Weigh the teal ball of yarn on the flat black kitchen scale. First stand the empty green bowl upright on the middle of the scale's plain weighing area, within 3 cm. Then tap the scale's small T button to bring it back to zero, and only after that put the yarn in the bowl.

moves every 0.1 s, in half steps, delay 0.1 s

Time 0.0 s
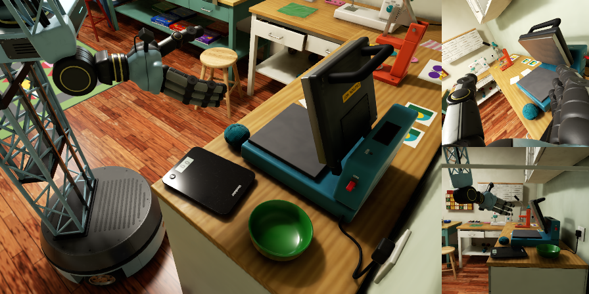C544 R491588411593513534526543413152t500408676i530590678m500590678r470590678e398468396

hold
Rt500498499i500503499m500503499r500503499
Rt500490494i500510495m500510495r500510495
Rt500481487i500520488m500520488r500520488
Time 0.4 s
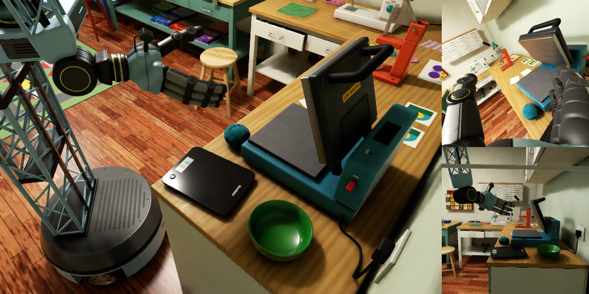C544 R491588411593513534526543413152t500406675i530593677m500593677r470593677e398468396

Rt500476482i500521486m500521486r500521486
Rt500480484i500520486m500520486r500520486
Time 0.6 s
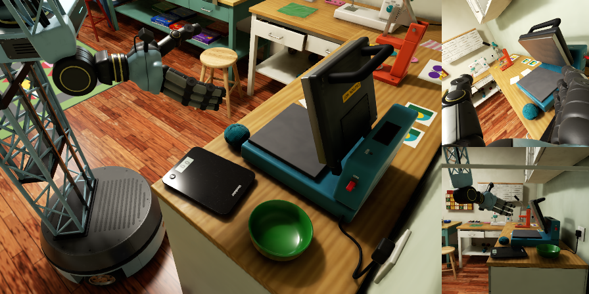C544 R491588411593513534526543413152t500393667i530606669m500606669r470606669e398468396

hold
hold
